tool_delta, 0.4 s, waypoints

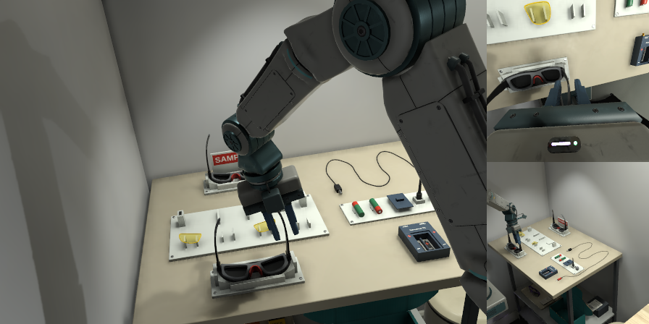R 23 512 679, 21 98 3, 97 -22 7, 26. Camera 621, -5 46 88, 99 11 0

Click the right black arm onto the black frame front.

R500500460500500500524
